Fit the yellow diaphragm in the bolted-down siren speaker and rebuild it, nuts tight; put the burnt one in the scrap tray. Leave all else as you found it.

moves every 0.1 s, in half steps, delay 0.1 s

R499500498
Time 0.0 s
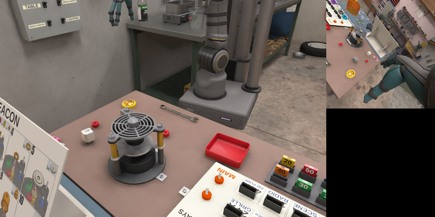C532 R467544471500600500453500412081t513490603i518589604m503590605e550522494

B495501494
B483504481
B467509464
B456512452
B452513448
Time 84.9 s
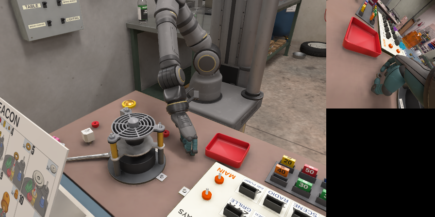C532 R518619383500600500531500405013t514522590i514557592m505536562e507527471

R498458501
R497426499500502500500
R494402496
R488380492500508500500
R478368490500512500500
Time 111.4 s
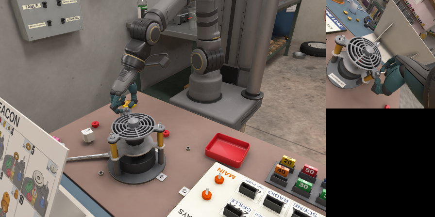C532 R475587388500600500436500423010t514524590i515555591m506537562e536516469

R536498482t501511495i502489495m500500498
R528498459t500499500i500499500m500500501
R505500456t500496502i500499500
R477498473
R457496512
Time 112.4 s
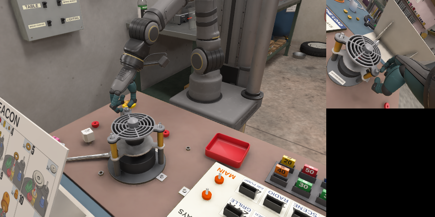C532 R475587390501600501436501423009t514524591i514555592m505537563e534516471

R505500456
R471498474i500496499
R455496511i500498500
R466498537i500499500e476500535
R496500541t497502500e450498584
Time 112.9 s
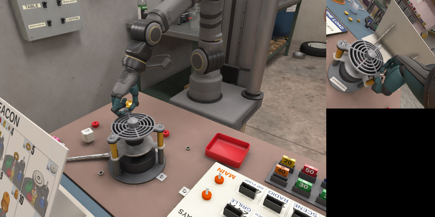C532 R476587385501600501436501423010t517523591i515554591m505537563e540517462

R526500524i500501500
R540498487
R530498460
R505500456i501495498
R473498475i501493498
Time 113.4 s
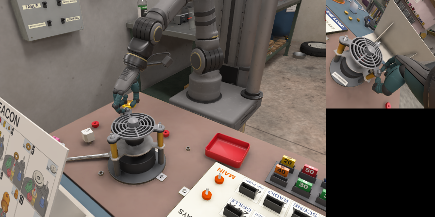C532 R477587388500600500435501424011t514524590i514560593m505537563e535516471

R464496507i501494498
R471496533
R499500538t500502499i500501500
R529500522t500502499
R540500487
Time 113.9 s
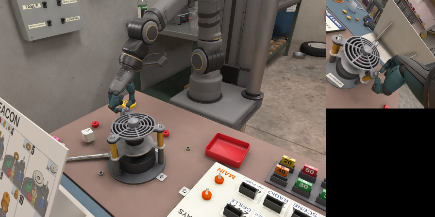C532 R474587389500600501436501423008t514524591i515553591m505536563e536516468

R529498461
R501500458
R470498476i500496499
R455494511i500498500
R464496538i500499500
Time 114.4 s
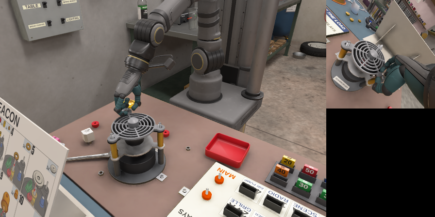C532 R477587385501600501436501423008t514525590i515555591m505537563e539516464

R496500541
R528502523
R540500487
R530498460
R501498458
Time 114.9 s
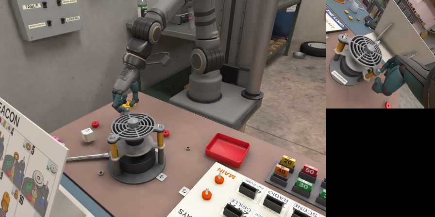C532 R476587390500600501435501424010t514524590i514556592m505537563e533516473

R472498475
R457494511
R466496537e477500532
R496500539e451498581
R528500523e456500583
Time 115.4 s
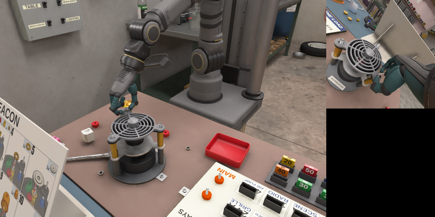C532 R475587387500600501436501423010t517523591i515554591m505537563e539517463

R540498487
R530498460
R501498458
R470498476
R457496511i500499500
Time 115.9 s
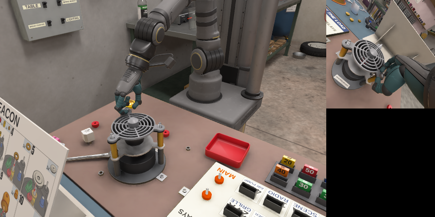C532 R478587386501600501436501423009t514524590i514555592m505537563e536516468

R466498537
R496500541
R526500524t497502499
R540500487
R530498460
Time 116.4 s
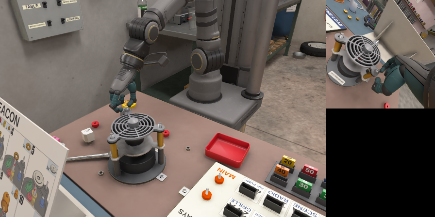C532 R475587390501600501436501423009t515524590i515555592m505537563e534516471

R501500458
R470498476
R455494511
R463496536
R487498530t498502500
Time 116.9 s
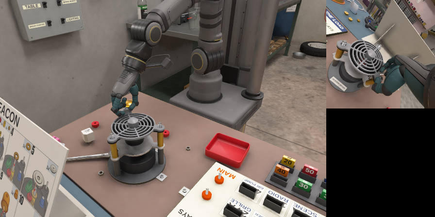C532 R476587385501600501436501423010t516523591i514555592m505536563e540517462

R510502507
R519502489
hold
hold
R502498499
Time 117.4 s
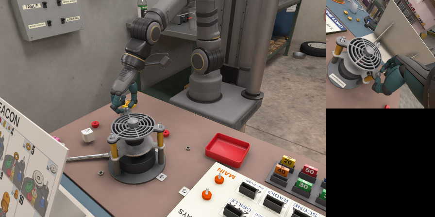C532 R476587387500600501436501423008t515525591i514555592m505536563e536516468

hold
hold
hold
hold
R485500511
